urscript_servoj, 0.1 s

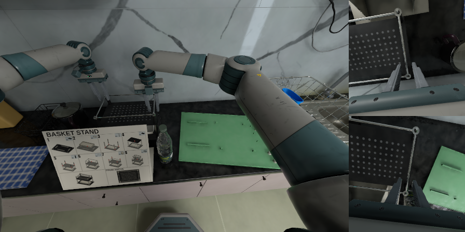R joints 92 -1 -90 73 92 -91 69, 628 112 1073, 0 -2 -100, 9 -100 2, 34. L joints 97 45 -101 70 97 -86 -151, 721 410 1072, 0 -1 -100, -8 100 -1, 34. Torso joints 802. Base. Head 0 46. Camera 138 3 1528, 69 0 -72, 0 -100 0
servoj([1.6083, -0.0133, -1.5795, 1.2811, 1.5998, -1.5864, 1.2082]) # right
rq_move(187) # right
servoj([1.6994, 0.7848, -1.7642, 1.2222, 1.6980, -1.4950, -2.6338]) # left
rq_move(187) # left
set_torso([0.802])
set_base([0.000, 0.000, 0.0000])
set_head([-0.0011, 0.8011])

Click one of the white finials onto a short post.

servoj([1.6091, -0.0121, -1.5796, 1.2830, 1.5993, -1.5868, 1.2081]) # right
servoj([1.7005, 0.7867, -1.7642, 1.2271, 1.6969, -1.4939, -2.6305]) # left
set_base([0.000, 0.000, -0.0002])
set_head([-0.0031, 0.8005])
